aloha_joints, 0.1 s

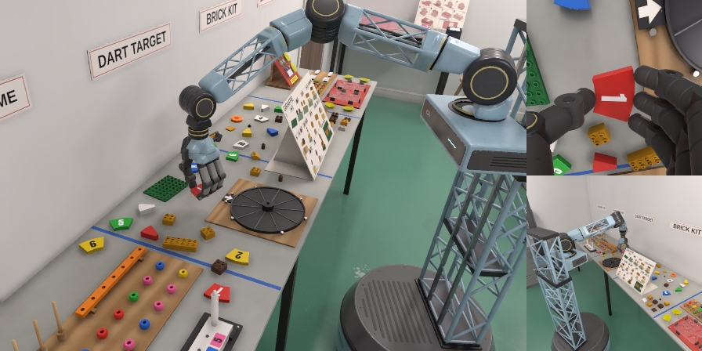R joints 23 76 53 73 -61 61 -107, 872 64 78, -1 2 -100, -81 59 2, 40, tips 0 -32 175, 30 29 178, 0 31 178, -30 28 177. Torso joints 632. Base. Camera 706 1174 826, -2 -85 -53, -100 -1 6
[0.407, 1.328, 0.928, 1.269, -1.067, 1.063, -1.869, 0.26, 0.000, -0.032, 0.175, 0.030, 0.029, 0.178, 0.000, 0.031, 0.178, -0.030, 0.028, 0.177, 0.632, 0.000, 0.000, 0.000]

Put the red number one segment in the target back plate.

[0.415, 1.293, 0.888, 1.323, -1.030, 1.023, -1.551, 0.17, 0.000, -0.030, 0.175, 0.030, 0.029, 0.177, 0.000, 0.027, 0.177, -0.030, 0.029, 0.177, 0.634, 0.000, 0.000, 0.000]
